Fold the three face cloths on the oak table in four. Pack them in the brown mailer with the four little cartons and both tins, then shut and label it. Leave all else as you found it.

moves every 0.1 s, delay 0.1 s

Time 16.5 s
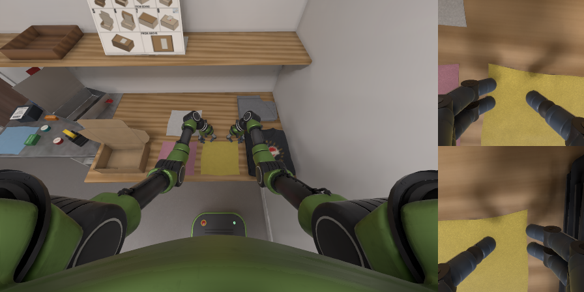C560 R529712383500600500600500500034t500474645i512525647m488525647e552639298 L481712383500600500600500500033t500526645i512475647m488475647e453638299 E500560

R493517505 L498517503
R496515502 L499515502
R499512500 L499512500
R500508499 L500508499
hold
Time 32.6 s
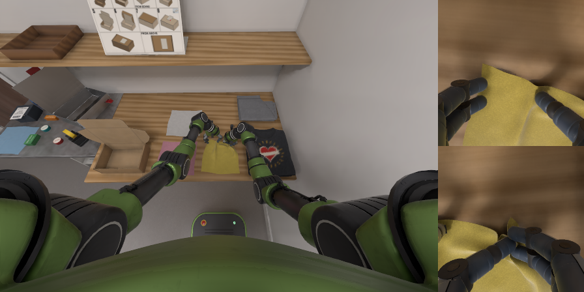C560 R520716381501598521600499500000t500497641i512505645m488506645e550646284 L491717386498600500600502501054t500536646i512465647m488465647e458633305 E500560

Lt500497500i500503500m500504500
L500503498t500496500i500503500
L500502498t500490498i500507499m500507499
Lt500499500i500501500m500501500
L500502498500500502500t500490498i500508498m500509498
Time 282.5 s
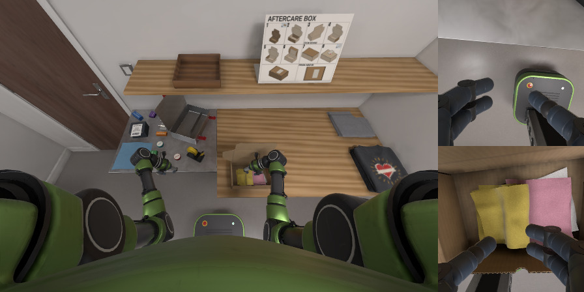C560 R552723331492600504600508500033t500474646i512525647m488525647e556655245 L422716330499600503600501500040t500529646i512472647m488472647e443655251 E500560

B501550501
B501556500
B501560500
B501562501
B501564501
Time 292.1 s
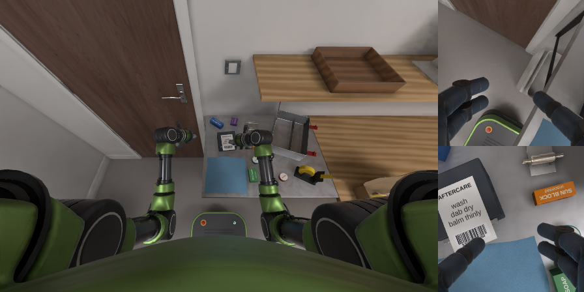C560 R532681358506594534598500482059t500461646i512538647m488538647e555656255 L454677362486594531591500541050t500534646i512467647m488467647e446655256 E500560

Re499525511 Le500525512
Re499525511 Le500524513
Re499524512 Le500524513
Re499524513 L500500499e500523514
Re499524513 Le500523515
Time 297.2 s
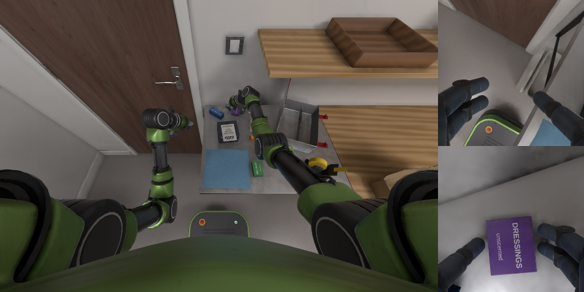C560 R530685427508594533597500476058t500462645i512538646m488537647e550619319 L454652361486594531591500541050t500534646i512467647m488467647e446652268 E500560

Rt500505500i500495500m500495500
Rt500505500i500495500m500496500
Rt500501500i500495500m500500501
Ri500500501
Rt500505499i500497499m500496499
Rt500510498i500494499m500492498
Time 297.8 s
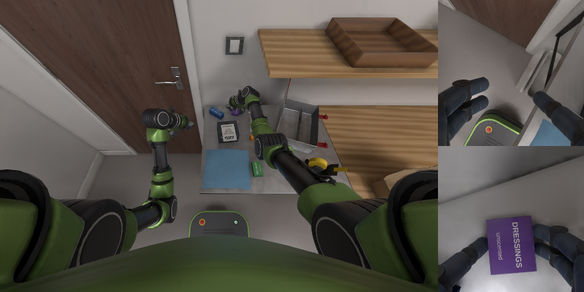C560 R530685427508594533597500476047t500468645i512532647m488532647e550620319 L454653361486594531591500541050t500534646i512467647m488467647e446652268 E500560

Rt500512497i500491498m500491498
hold
Ri500491498m500491498
hold
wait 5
R500486497
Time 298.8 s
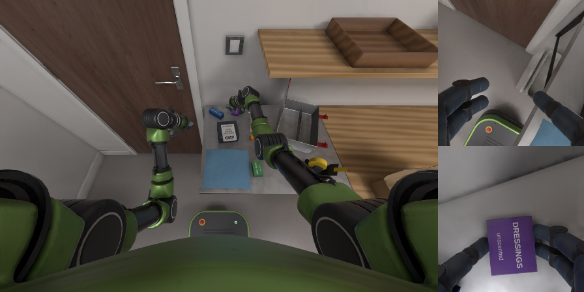C560 R530685427508594533597500476045t500469645i512531646m488531646e550620319 L454653361486594531591500541050t500534646i512467647m488467647e446652268 E500560

R499473495
R499461490
R499457485
R500458476
R500462466500499500500
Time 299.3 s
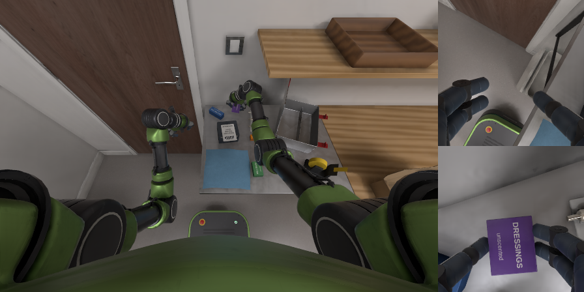C560 R529672423508594534597500477045t500469645i512531646m488531646e550624315 L454653361486594531591500541050t500534646i512467647m488467647e446652268 E500560

R500467456
R500472449 L502500500
R501479446499499500500 L508500506500497500500
R501487445499498500500 L515500514500495500500
R503493445500497499500 L523501523500492500500
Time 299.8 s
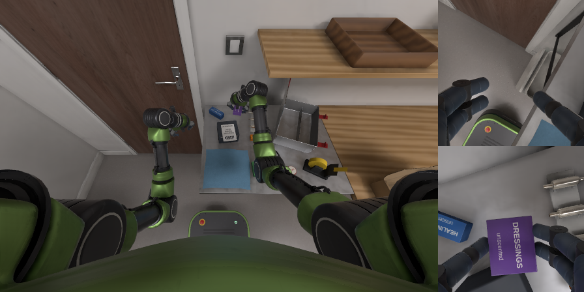C560 R529660404507594534598500478045t500469645i512531646m488531646e551636302 L455653363486594531590500543050t500534646i512467647m488467647e446652268 E500560

R505496445500497499500 L529502530500491500500t500501500i500499500m500499500
R507497445500496500500 L532503533501490500500
R509498445500496500500 L533504534501489500500
R511499444501496500500 L532505534501489500500t500501500i500499500m500499500
R513499444501497500500 L532505534501489500500t500501500i500499500
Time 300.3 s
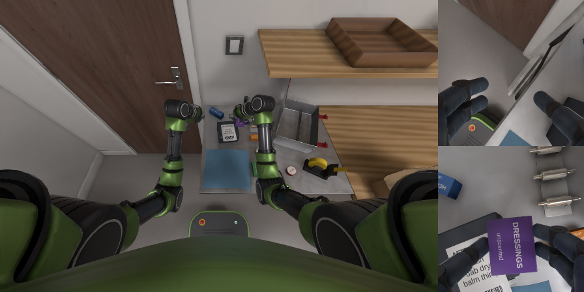C560 R532658378506593536599500484045t500469645i512531646m488531646e553648280 L469655378480594528582500557051t500535646i512466647m488466647e452648280 E500560

R514499445501497500500 L532506534501489500500
R514499446500496500500 L531506534501489500500
R516500448501496499500 L531507535501490500500
R517501450502496499500 L531507535501491500500
R520503451502497499500 L533508536501492500500
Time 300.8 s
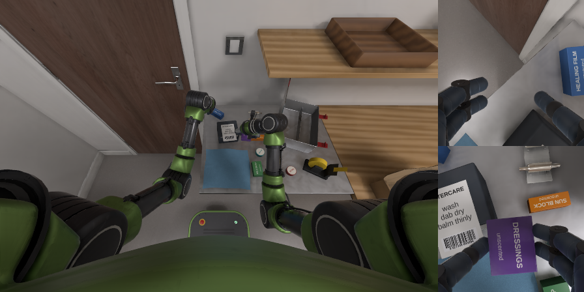C560 R539657355504592539599500489045t500469645i512531646m488531646e556654260 L482658394476594524572501569052t500535646i512466647m488466647e460641293 E500560

R522504452502497500500 L535508537501493500500
R525505453503497500500 L536509538501494500500
R528506453503497500500 L535511538501494499500
R530506454503497499500 L530513535501494499500
R532507455503497499500 L523516532501494499500
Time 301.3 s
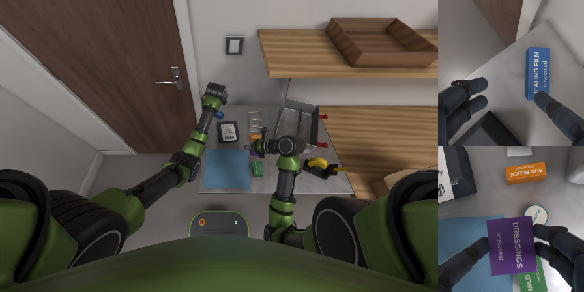C560 R548659337502590543600500493045t500469645i512531646m488531646e555655241 L496662409474594522565501576053t500535646i512466647m488466647e468632304 E500560

R534508456503497499500 L513522527501495500500
R535509458503497500500 L504527523
R531508465502497500500 L497529516
R524506473 L493526510
R514504484500499499500 L494518505
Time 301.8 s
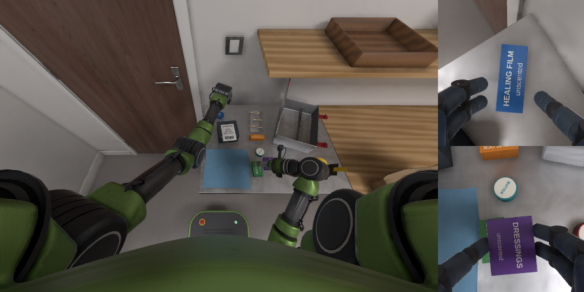C560 R563663319500588547600501498045t500469645i512531646m488531646e545652224 L501672420472594520561501579053t500535646i512466647m488466647e473621313 E500560

hold
hold
L499499499
hold
hold
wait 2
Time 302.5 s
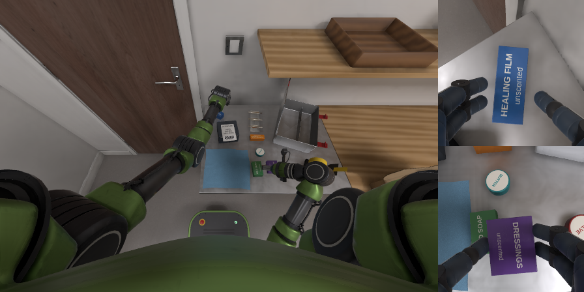C560 R566664317501588547600500499045t500469645i512531646m488531646e542651223 L500676421472594521561500579053t500535646i512466647m488466647e473620314 E500560

R500500500 L499499498
hold
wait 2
L496508502
L493516505t500499500i500501500m500501500
L492520506t500496499i500503499m500503499
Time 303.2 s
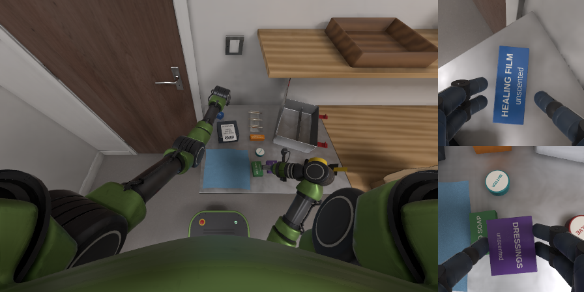C560 R566664317501588547600500499045t500469645i512531646m488531646e543651224 L499677421472594521561500579053t500535646i512466647m488466647e472620314 E500560

L493517504t500499500i500501500m500501500
L495510502
hold
hold
Lt500496500i500504500m500504500
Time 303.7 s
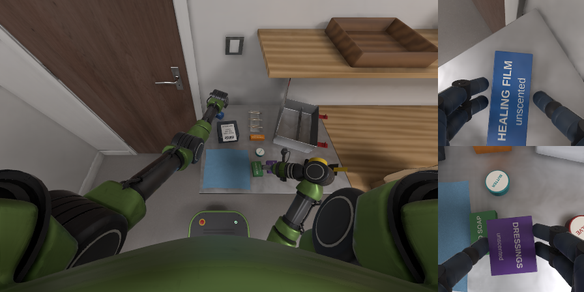C560 R566664317501588547600500499045t500469645i512531646m488531646e543651223 L497683423472594521561500579050t500534646i512467646m488467647e472617316 E500560

Lt500495500i500505500m500505500
Lt500495500i500505500m500505500
Lt500495500i500505500m500505500
Lt500495500i500505500m500505500
Lt500495500i500505500m500505500
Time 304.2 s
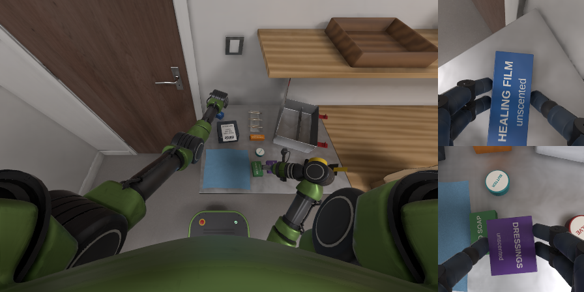C560 R566664317501588547600500499045t500469645i512531646m488531646e543651223 L497683423472594521561500579038t500528646i512473647m488473647e472618316 E500560

Lt500499500i500501500m500501500
Lt500495498i500503499m500504499
Lt500491497i500506498m500507498
Lt500488496i500508497m500509497
L500499499i500508498
Li500509498m500509498
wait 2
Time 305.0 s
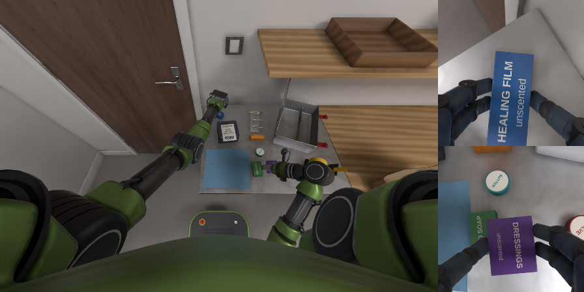C560 R566664317501588547600500499045t500469645i512531646m488531646e543651223 L497683423472594521561500579035t500526645i512474646m488474647e472617317 E500560

L500486498
L500473497
L500460494500502500500
L499454490500503500500
L494453480500507500500
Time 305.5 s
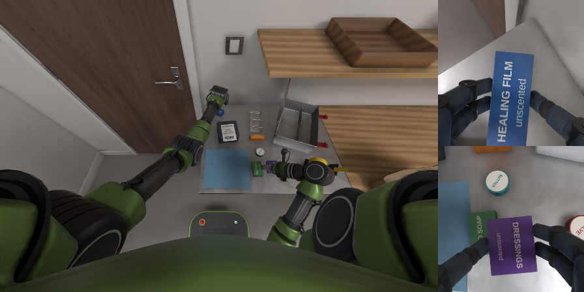C560 R566664317501588547600500499045t500469645i512531646m488531646e543651223 L497674422473594522562500579035t500526645i512474646m488474647e471620315 E500560

L489457469499510500500
Rt500510498i500490497m500492499 L484465457499512500500
L483473450499513500500
L485484446500514500500
L488492446500514501500
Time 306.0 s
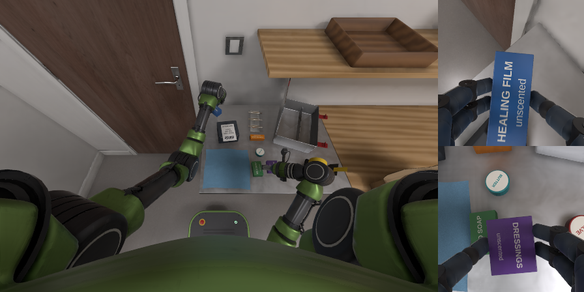C560 R566664317501588547600500499045t500469645i512531646m488531647e543651224 L492658404478594526575499566035t500526645i512474646m488474647e465635301 E500560

L490498445500515501500
L492500444500515501500
L492501443500515501500
L493500442500515501500
L494500441500515501500
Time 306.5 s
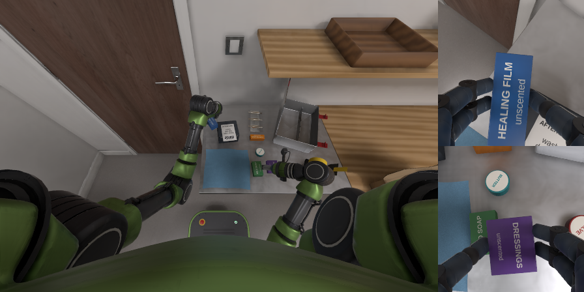C560 R566664317501588547600500499045t500469645i512531646m488531647e543651224 L489657383482593532587500549035t500526645i512474646m488474647e459645286 E500560

L495500441501515501500
L497501441501514501500
L498501442501514501500
L499503442502514501500
L499505443503514501500
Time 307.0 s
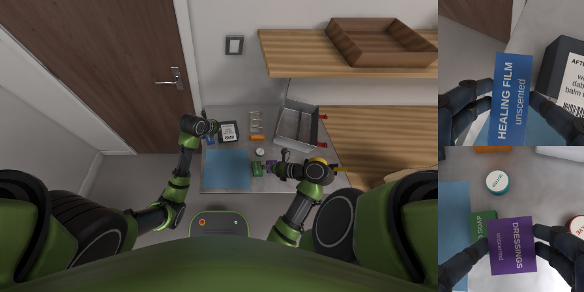C560 R566664317501588547600500499045t500469645i512531646m488531647e543651224 L487657358489592537596500529035t500526645i512474646m488474647e453653266 E500560

L500508443503513500500
L500510443504513500500
L501512443504513501500
L501512445504513501500
L501511454503511501500
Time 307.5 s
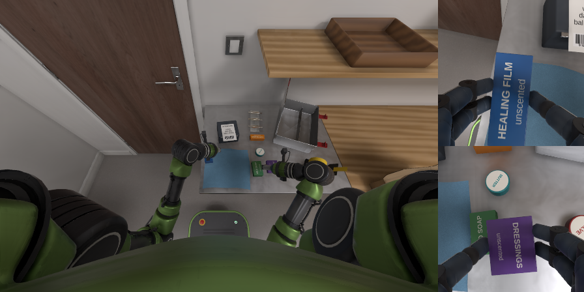C560 R566664317501588547600500499045t500469645i512531646m488531647e543651224 L488662331497589545600500507035t500526645i512474646m488474647e441654236 E500560

L501508464502509500500
L501505479
L500502490
hold
hold
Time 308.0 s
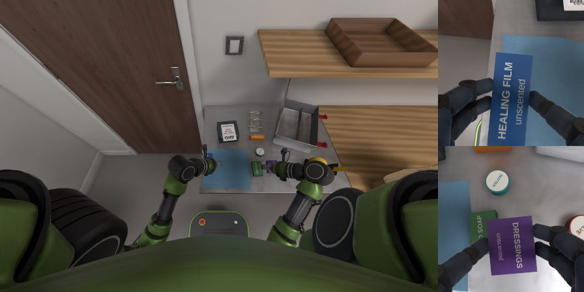C560 R566664317501588547600500499045t500469645i512531646m488531647e543651224 L488664322500588547600500499035t500526645i512474646m488474647e436652226 E500560

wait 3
L500500500
L501501500
hold
Lt500491498m500510497
hold
hold
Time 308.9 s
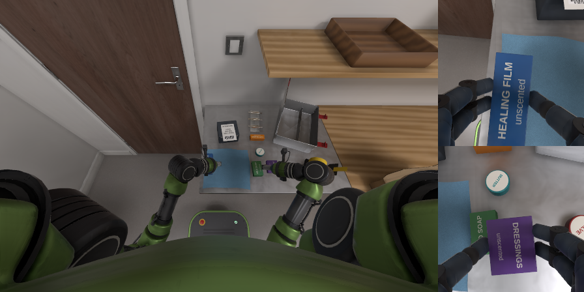C560 R566664317501588547600500499045t500469645i512531646m488531647e543651224 L488664322500588547600500500035t500526645i512474646m488474646e436652227 E500560

R499497499 L500497499
R499491499e499491499 L500490499e500491499
R500482499e499482499 L500482499e500482499
R500477500e499475499 L500476499e499475499
R500478499e499477499 L500478499e499477499
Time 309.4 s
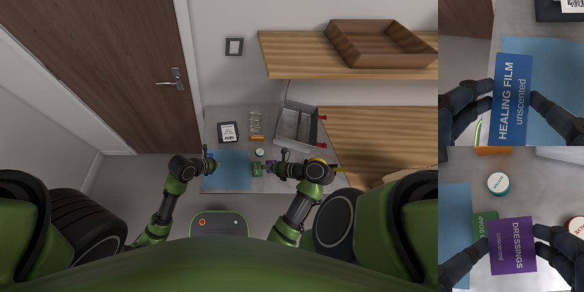C560 R566664317501588547600500499045t500469645i512531646m488531647e543650224 L488664322500588547600500500035t500526645i512474646m488474646e436651227 E500560

R500485499e499484499 L500485499e500484499
hold
hold
hold
hold
B497495500
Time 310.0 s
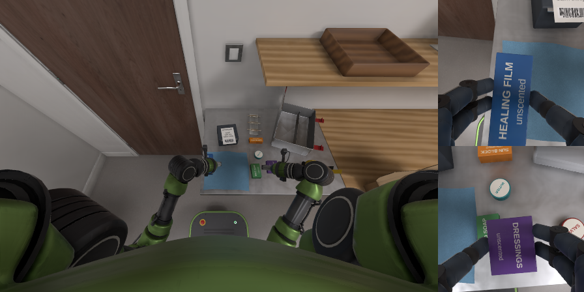C560 R566664317501588547600500499045t500469645i512531646m488531647e543651224 L488664322500588547600500500035t500526645i512474646m488474646e436652226 E500560

B493486500
B489476500
B485467500
B481459500
L502499499 B478452499
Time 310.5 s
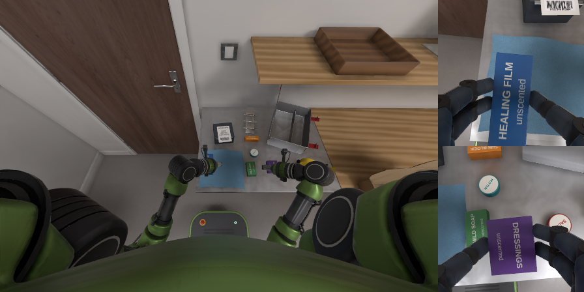C560 R567664317501588547600500499045t500469645i512531646m488531647e546651222 L489664321501589547600500499035t500526645i512474646m488474646e439652225 E500560

B475447499
B473443500
B472441500
B471440499
B471440499
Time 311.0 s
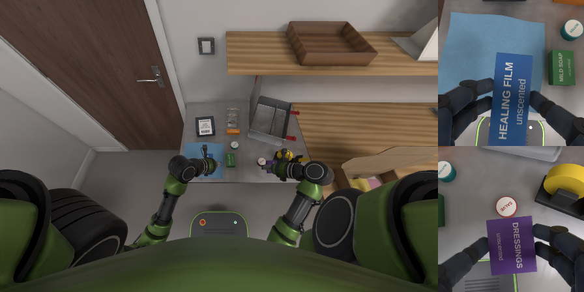C560 R566664317501588547600500499045t500469645i512531646m488531647e543651224 L488664322500588547600500500035t500526645i512474646m488474646e436652226 E500560

B472441500
B474444500
B476449500
B479456499
B482463499
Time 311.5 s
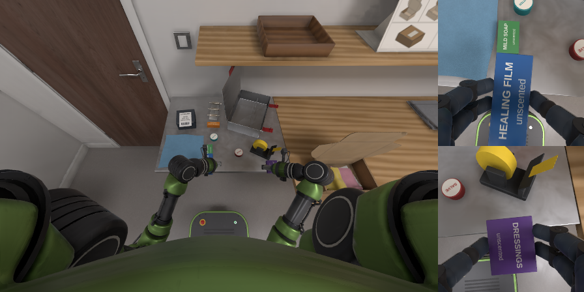C560 R565664318500588547600500499045t500469645i512531646m488531647e544651223 L488664322500588547600500500035t500526645i512474646m488474646e437652226 E500560

B486471500
B491480500
B496489500
B499495500
B500492500
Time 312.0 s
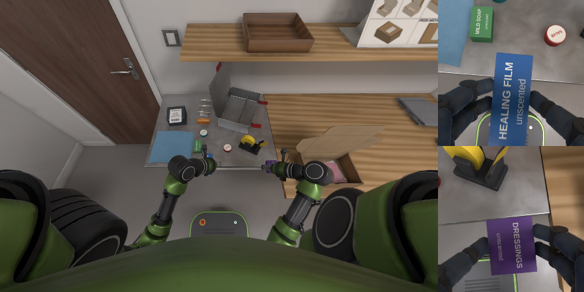C560 R565664318501588547600500499045t500469645i512531646m488531647e542651225 L488664322500588547600500500035t500526645i512474646m488474646e435652227 E500560

B500482500
B500471500
B499462500
B499454500
B499447499
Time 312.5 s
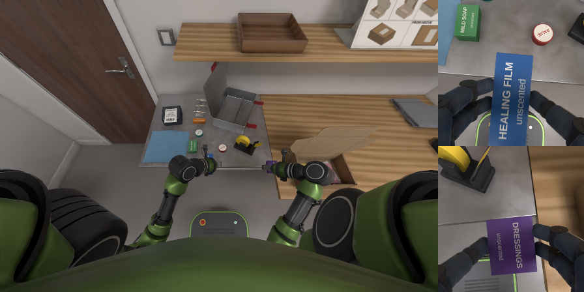C560 R567664317501588547600499499045t500469645i512531646m488531647e544651224 L489664322501588547600500499035t500526645i512474646m488474646e437652227 E500560

B499442499
B500438500
B500435500
R501500500 B499434500
B499434499
